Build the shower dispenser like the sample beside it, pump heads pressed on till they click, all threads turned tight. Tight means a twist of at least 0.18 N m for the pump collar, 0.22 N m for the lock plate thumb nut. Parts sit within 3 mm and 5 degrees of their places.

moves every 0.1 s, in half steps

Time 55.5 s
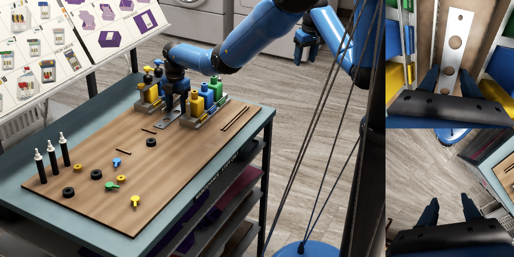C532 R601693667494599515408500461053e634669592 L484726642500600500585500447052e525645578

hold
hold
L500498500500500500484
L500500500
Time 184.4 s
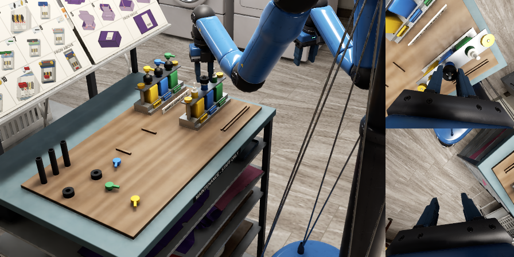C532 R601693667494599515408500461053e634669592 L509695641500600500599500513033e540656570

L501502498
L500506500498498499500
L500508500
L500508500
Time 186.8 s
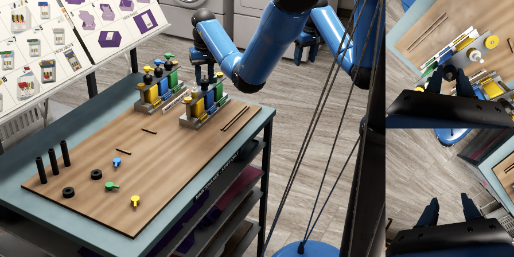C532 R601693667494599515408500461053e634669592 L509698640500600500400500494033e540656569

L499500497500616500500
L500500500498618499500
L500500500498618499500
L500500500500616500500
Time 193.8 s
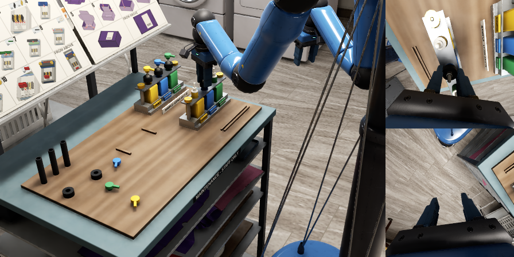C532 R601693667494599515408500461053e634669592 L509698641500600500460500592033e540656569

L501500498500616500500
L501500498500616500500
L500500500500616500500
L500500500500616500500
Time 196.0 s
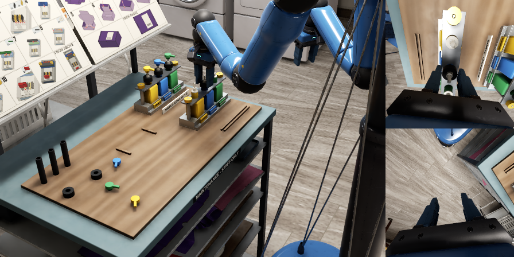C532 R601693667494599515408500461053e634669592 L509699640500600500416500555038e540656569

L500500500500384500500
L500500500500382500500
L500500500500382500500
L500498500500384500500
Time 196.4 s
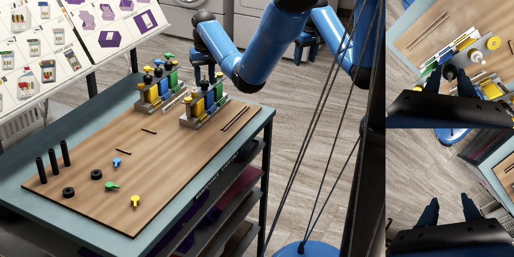C532 R601693667494599515408500461053e634669592 L509699641500600500405500469038e540656569

L501498498500384500500
L501500498500384500500
L500500500500384500500
L500500500500384500500
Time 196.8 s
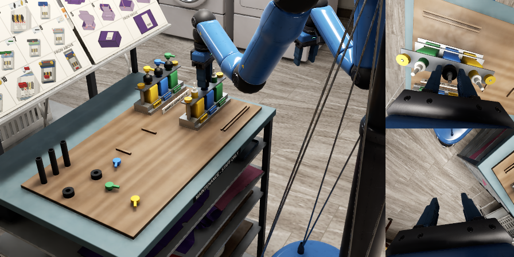C532 R601693667494599515408500461053e634669592 L509699640500600500463500407038e540656569

L500500500500384500500
L500500500500384500500
L500498500500384500500
L500498500500384500500
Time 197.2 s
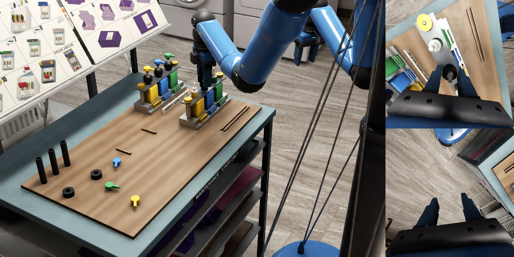C532 R601693667494599515408500461053e634669592 L509699641500600499548499412038e540656569

L500500500500384500500
L501500498500384500500
L501500498499384502500
L500500500499390502487
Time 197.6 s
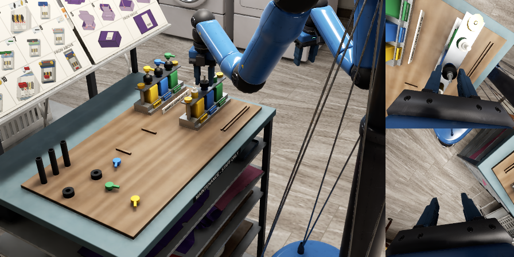C532 R601693667494599515408500461053e634669592 L509699640500600499598500481038e540656569

L500500500500428500500
L500498500500470500500
hold
hold
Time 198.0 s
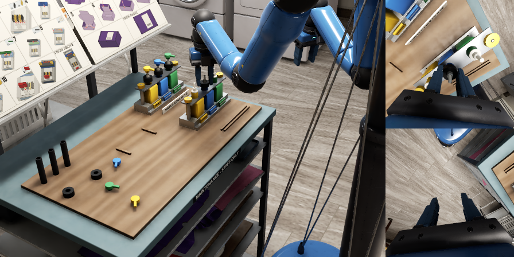C532 R601693667494599515408500461053e634669592 L509699640500600499599500514032e540656569

hold
hold
L500500500500500500490
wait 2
L500500500502548501500
L500500500502596501500
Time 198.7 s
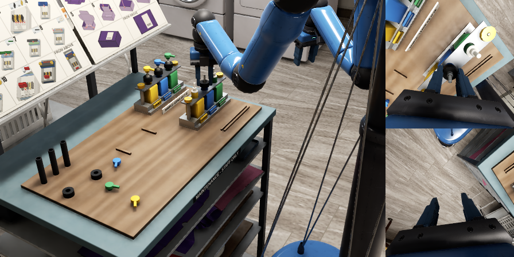C532 R601693667494599515408500461053e634669592 L509699640500600499599500489032e540656569

L500500500500612500500
L500500500500612500500
L500500500501612498500
L502500501501612498500
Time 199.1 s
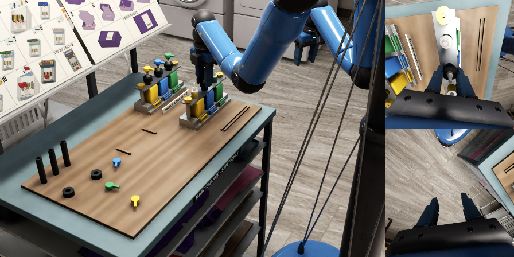C532 R601693667494599515408500461053e634669592 L509699640500600500558500418032e540656569

L502500501501612498500
L502500501501614498500
L502500501501614498500
L503500499501614498500
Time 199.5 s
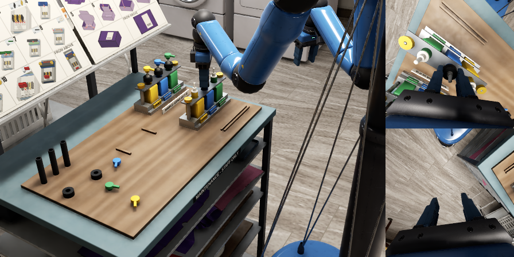C532 R601693667494599515408500461053e634669592 L509699641500600500476500403032e540656569

L503500499501614498500
L500500500498612499500
L500500500498612499500
L501500498498612499500
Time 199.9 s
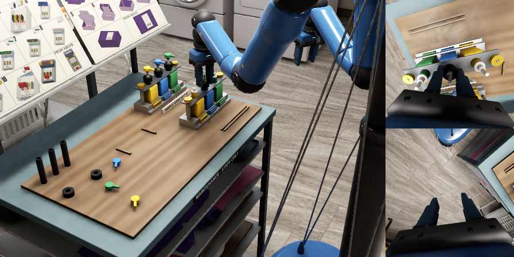C532 R601693667494599515408500461053e634669592 L509699641500600500411500454032e540656569

L501500498500614500500
L501500498498614499500
L501500498498612499500
L501500498498612499500
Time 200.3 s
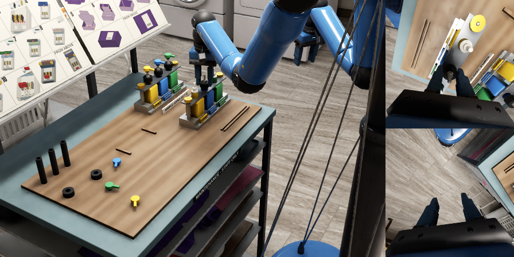C532 R601693667494599515408500461053e634669592 L509699641500600500407500537032e540656569

L501500498498612499500
L501498498498612499500
L501498498500614500500
L500500500500614500500
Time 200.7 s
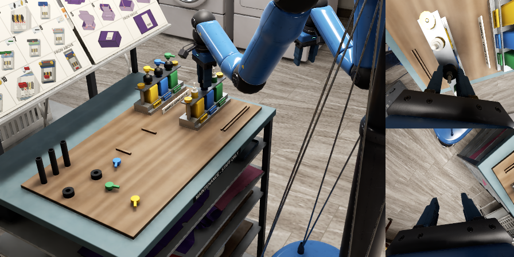C532 R601693667494599515408500461053e634669592 L509699641500600500467500594032e540657569

L500500500498614499500
L500500500500608500500
L500500500500570500490
L501500498500528500500
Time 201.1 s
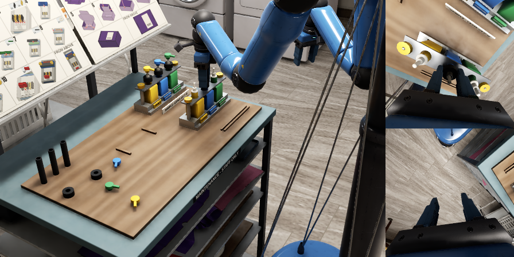C532 R601693667494599515408500461053e634669592 L509699640500600500524500597033e540656569

hold
hold
L500500500
hold
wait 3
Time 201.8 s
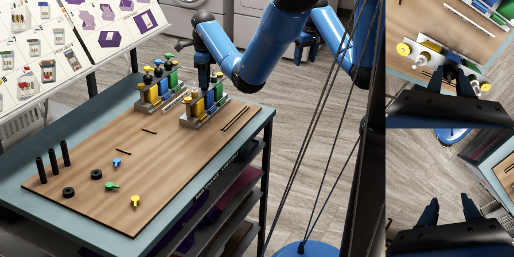C532 R601693667494599515408500461053e634669592 L509699640500600500527500596033e540656569

L500500500500528500500
L500500500500550500500
L500500500500536500500
L502500501500516500500
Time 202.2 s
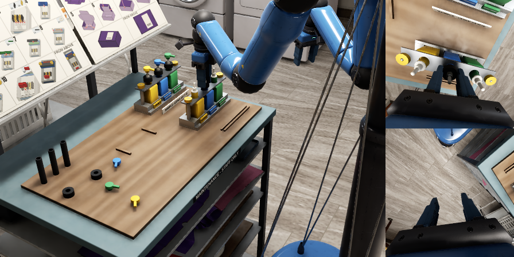C532 R601693667494599515408500461053e634669592 L509699640500600500547500588033e540656569

hold
hold
L501500498500504500510
hold
hold
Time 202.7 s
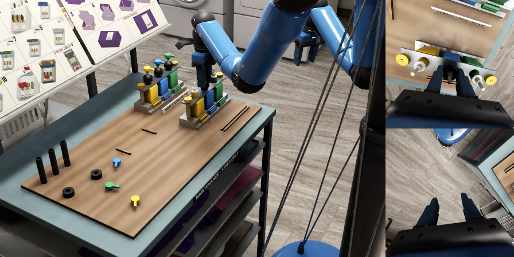C532 R601693667494599515408500461053e634669592 L509699640500600500548500588033e540656569

hold
hold
hold
L500480500
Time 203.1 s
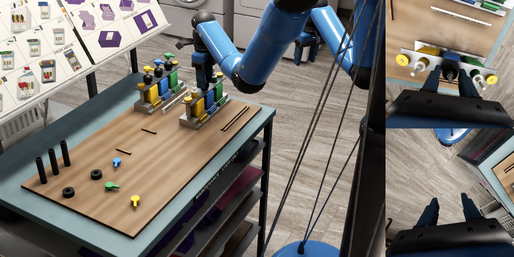C532 R601693667494599515408500461053e634669592 L509699640500600500549500587043e540656569

L499446502
L492422493509486503507
L475414473527462509500
L459432452532436511500
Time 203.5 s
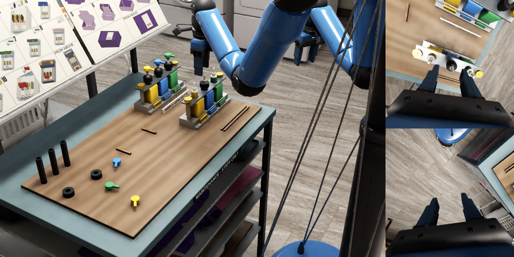C532 R601693668494599515408500461053e634669592 L505682637494599512531490594050e540658566

L447464438525416502500
L440494433513408492500
L438512435506406487500
L439520437504406487500
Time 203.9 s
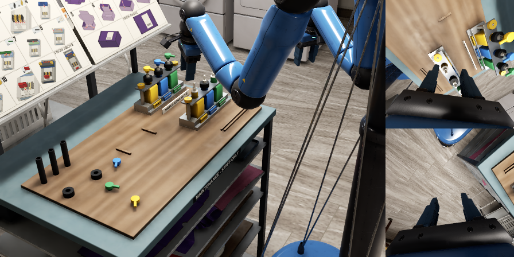C532 R601693667494599515408500461053e634669592 L493681623489598516463481591050e539662556

L441522438503406486500
L441524436501406485500
L442524434500406487500
L442524434500406487500
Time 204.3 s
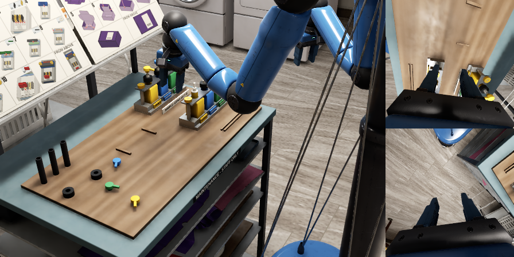C532 R601693667494599515408500461053e634669592 L480687609490599510411487544050e535663551

L440524433500406487500
L439526435498406487500
L441526438496406488500
L441526436494406487500
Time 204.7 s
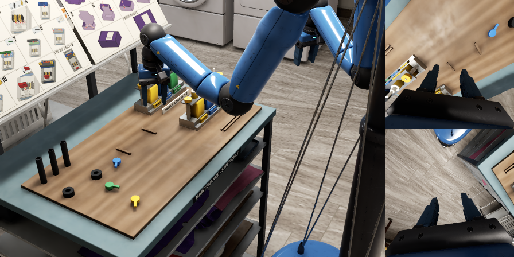C532 R601693667494599515408500461053e634669592 L466693595496600503403497474050e529662548

L439526435495404490500
L440528433496404492500
L441528436499406497500
L441530436499406502500
